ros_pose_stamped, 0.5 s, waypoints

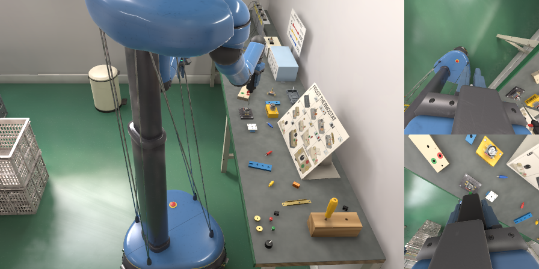R 564 105 221, 0 0 -100, 21 -98 0, 46. L 309 407 185, 0 0 -100, 96 -27 0, 13. Base. Camera -608 -1015 1246, 46 59 -66, 81 -58 4
right_pose: {position: {x: 0.5641, y: 0.1051, z: 0.2207}, orientation: {x: 0.994, y: 0.106, z: 0.001, w: 0.000}}
right_gripper: {position: 0.0460}
left_pose: {position: {x: 0.3089, y: 0.4068, z: 0.1853}, orientation: {x: -0.798, y: -0.602, z: 0.001, w: 0.000}}
left_gripper: {position: 0.0134}
base: {forward: 0.0000, left: 0.0000, turn_left: 0.000}

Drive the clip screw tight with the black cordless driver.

right_pose: {position: {x: 0.5604, y: 0.1102, z: 0.2167}, orientation: {x: 0.994, y: 0.106, z: 0.001, w: 0.001}}
right_gripper: {position: 0.0360}
left_pose: {position: {x: 0.3091, y: 0.4071, z: 0.1858}, orientation: {x: -0.797, y: -0.604, z: 0.001, w: 0.001}}
base: {forward: -0.0002, left: -0.0004, turn_left: 0.000}
